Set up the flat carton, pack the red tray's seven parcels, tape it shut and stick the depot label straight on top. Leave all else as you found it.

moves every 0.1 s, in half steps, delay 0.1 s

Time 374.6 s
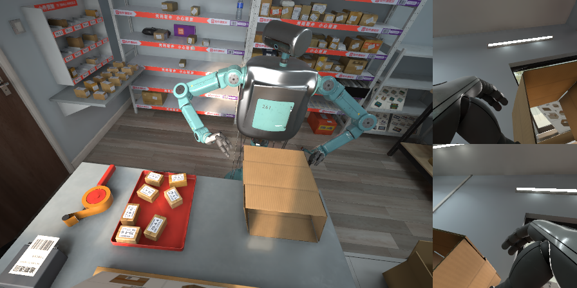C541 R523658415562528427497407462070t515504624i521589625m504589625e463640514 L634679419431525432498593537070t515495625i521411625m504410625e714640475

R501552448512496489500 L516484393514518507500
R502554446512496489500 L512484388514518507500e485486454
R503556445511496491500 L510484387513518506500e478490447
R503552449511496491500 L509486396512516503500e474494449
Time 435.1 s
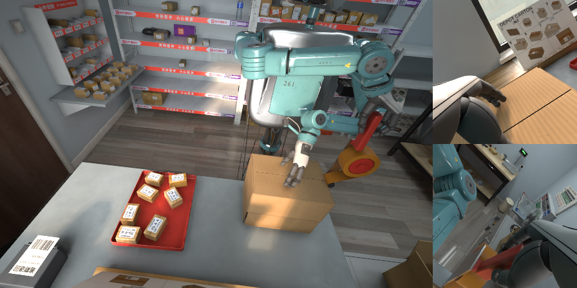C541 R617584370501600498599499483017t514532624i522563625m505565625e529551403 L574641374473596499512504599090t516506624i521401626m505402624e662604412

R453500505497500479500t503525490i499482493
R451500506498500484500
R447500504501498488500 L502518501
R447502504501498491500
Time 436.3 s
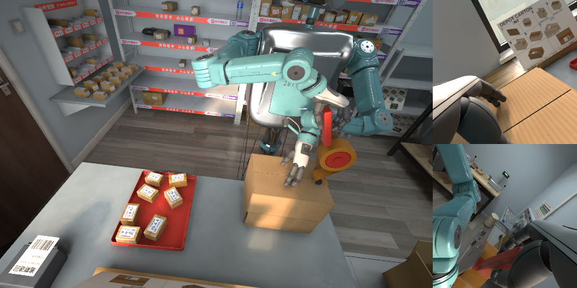C541 R589584374521598495596478483017t515532624i522563625m505564625e497563413 L574641374473596499512504599090t516506624i521401626m504401624e662604412

R499502497
hold
L503506502
L506488506499502497500
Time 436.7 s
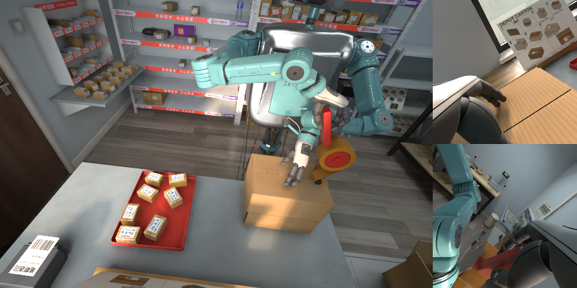C541 R589584374521598495596479483017t515532624i522563625m505564625e497563413 L574641374474596499512504599090t516506624i521401626m505401624e662604412

L509476508498510496500
L508472513493520493500t499501500
L508484517489528491500t500494500i500504499m500506500
Rt504526490 L508492517489534488500t500488500i500510499m500512500
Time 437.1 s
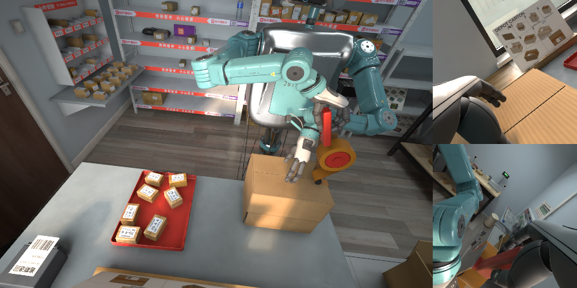C541 R589584374521598495596479483017t515532624i522563625m505564625e497563413 L576637377478597498522507597089t515505624i521401626m504401625e664602411

L510498518489536488500t500488500i500511500m500513500
L508500520491536489500t500488500i500512500m500512500e525478490
L508502520491536489500t500488500i500513500m500512500
L510500518489536488500t500488500i500512500m500511500
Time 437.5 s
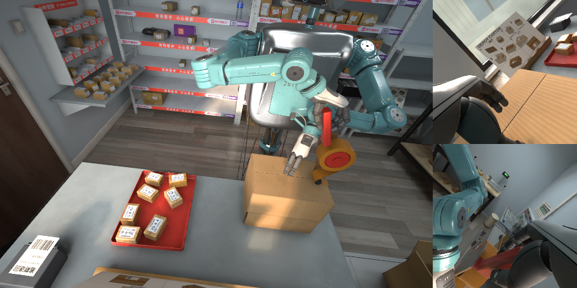C541 R589584374521598495596479483017t516532624i522563625m505564625e497563413 L578637381486599495550512586056t515489624i521418625m504418625e671598409

L510500518489534488500t500497500i500501500m500501500
L508502520489534488500t500489498i500507499m500503499
L508502520489534488500t500499500i500503500m500502500
L508502520490536486500t500495500i500505500
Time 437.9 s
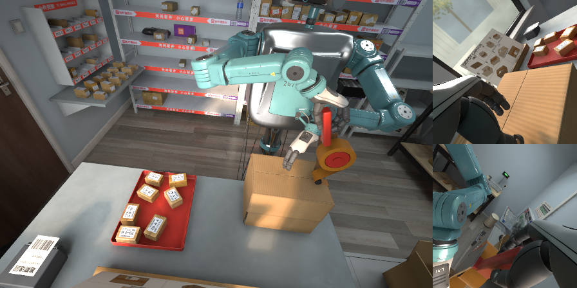C541 R589584374521598495596479483017t516532624i522563625m505564625e497563413 L581637386494599488572513569039t515479624i521426625m504424625e675594408

L510500518489536488500t501486497i500510498m500507499
L508502520491534489500t500499500i500501500m500500501e514472490
L508502520491534489500t499504501i500497501m500499501
L510502518489536488500t499509502
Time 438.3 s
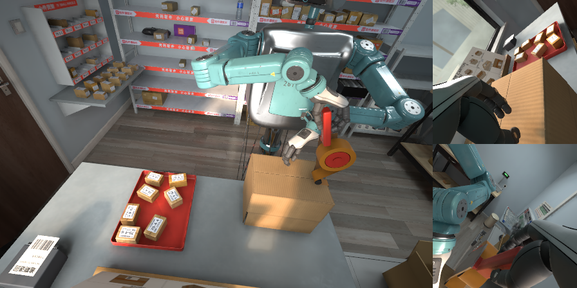C541 R589584374521598495596479483017t516532624i522563625m505564625e497563413 L583637389498598481588510546034t515476624i521428625m504426625e678589407

L510504518489534488500
L508506517491530489500
L506514513494522491500
L503524507498512496500
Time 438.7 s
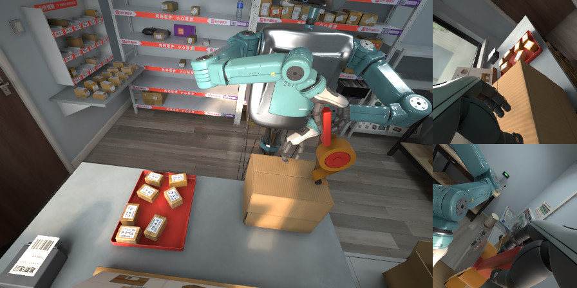C541 R589584374521598495596479483017t516532624i522563625m505564625e497563413 L584638392501597474596506527040t515480625i521426626m504425626e679585406

R490502501500498500500e492494504 L501526503499504497500
R472502503498498499500 L502520501
R451504506498496496500 L503520499
R436504506498494496500 L501518498502500501500t503501500
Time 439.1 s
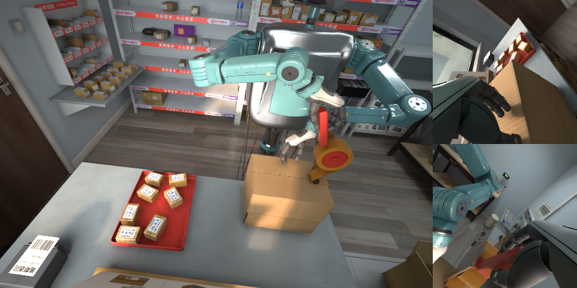C541 R585585374522597495596478485017t516532624i522563625m505564625e494563414 L584641393502596473597505523039t512480624i521426626m504425626e679586406

R432504505499496494500 Lt504501500
R430506504499498494500
R431512507500498493500 L504518498t505501501i501499500
R430514509500498493500 Lt506501501
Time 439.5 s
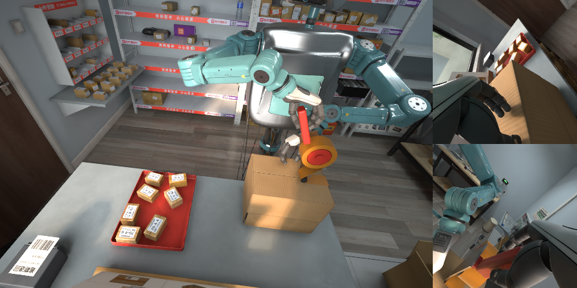C541 R570586376527596494595473488017t516532624i522563625m505564625e485567422 L584641393501596473597505523040t512481624i520426626m504425626e679586406

R429512506500500493500
R429512506500500493500e461504548 Lt507501501
R429514506500500493500
R429514506500500493500 Lt507501501
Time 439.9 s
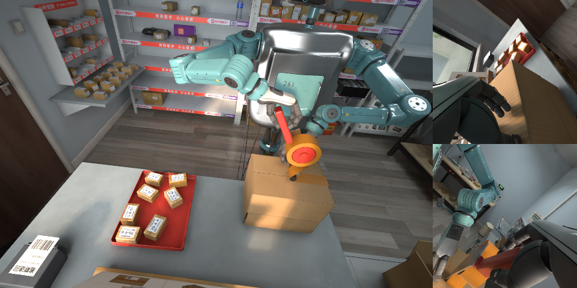C541 R556588378534594493593465488017t516532624i522563625m505564625e475570433 L584641393502596473597505523040t513480624i521426625m504425626e679586406

R430514504500500493500 Lt508501501
R430514504502500494500
R429514506502500494500 Lt509501501
R429514506500500493500
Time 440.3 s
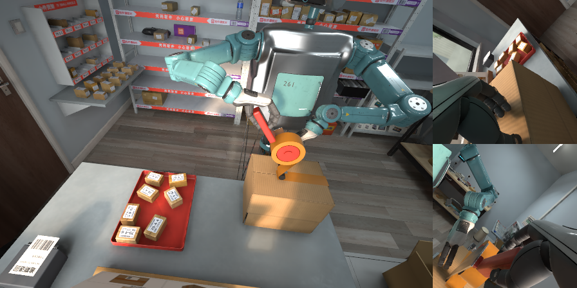C541 R539590380542590492590457488017t516532624i522563625m505564625e468572445 L584641393502596473597504523040t513480624i521426625m504425626e679586406

R429514506500500493500
R429514506501498496500 Lt509502501
R431514507501498496500e489490524
R432514505501500496500 Lt509502501
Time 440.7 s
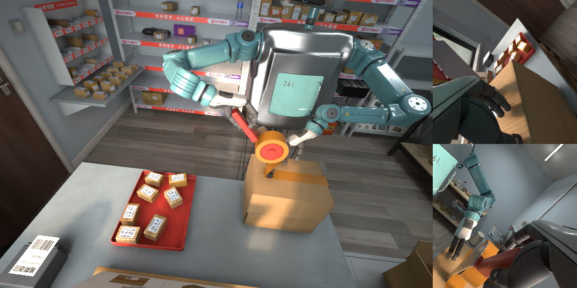C541 R524592381549587492586451489017t516532624i522563625m505564625e465571452 L584641393502596473597504523040t514481624i521425626m504425626e679586406

R429512506501500496500 Lt509501501
R431512507501500496500
R435510505499500490500 Lt509501501
R443508503499500480500
